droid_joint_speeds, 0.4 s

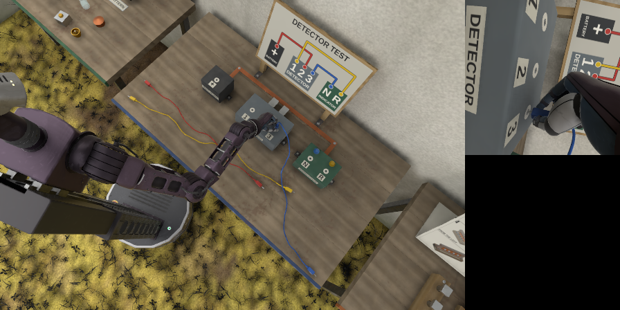R joints 6 37 10 81 4 -40 -29, 492 -543 99, 14 -78 -61, 98 18 0, 2, tips 9 30 104, 13 50 106, 5 38 53, -9 36 47, -18 35 43. Torso joints 769. Base. Camera 24 -537 1204, 25 10 -96, 38 -92 1

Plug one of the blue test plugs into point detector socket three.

[0.07, 0.24, -0.04, 0.04, 0.64, -0.30, -0.09, 0.91, -0.021, -0.065, 0.023, -0.012, 0.070, 0.028, 0.000, 0.000, 0.000, 0.000, 0.000, 0.000, 0.000, 0.000, 0.000, 0.001, 0.000, 0.000, 0.000]
